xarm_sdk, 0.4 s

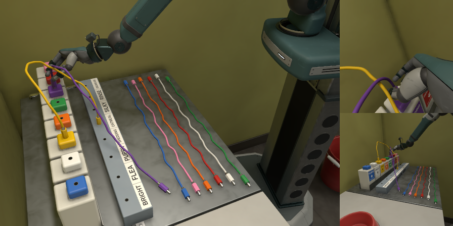R 867 17 220, 69 56 -46, 63 -78 0, 11, tips 15 28 124, 15 65 125, 7 43 74. Base. Camera 636 862 726, -13 -76 -64, -99 16 1
arm.set_servo_cartesian([866.7, 17.3, 220.4, -179.5, -62.4, 38.5])
arm.set_gripper_position(97)
arm.move_thumb(15.3, 28.2, 124.2)
arm.move_index(15.1, 64.9, 125.5)
arm.move_middle(6.5, 43.4, 74.3)
base.move(0.0, 0.0, 0.0)

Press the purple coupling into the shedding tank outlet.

arm.set_servo_cartesian([864.3, 17.7, 219.7, -179.7, -61.5, 38.8])
arm.set_gripper_position(36)
arm.move_thumb(15.3, 32.2, 124.2)
arm.move_index(16.1, 59.9, 125.5)
arm.move_middle(6.5, 43.5, 74.5)
